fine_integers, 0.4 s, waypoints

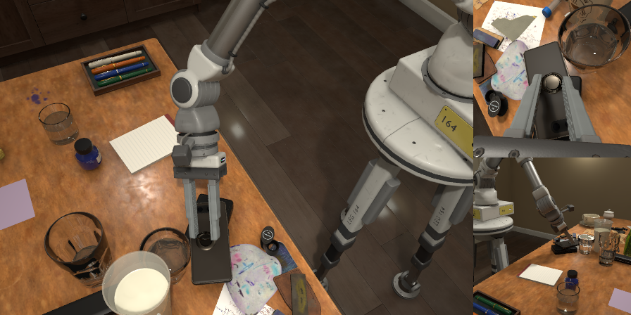R 587 18 59, 25 59 -76, 73 -63 -25, 28. Camera 703 332 695, -30 -54 -79, -88 47 2
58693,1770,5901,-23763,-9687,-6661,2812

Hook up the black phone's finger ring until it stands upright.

58470,1197,6013,-20907,-8512,-9073,0
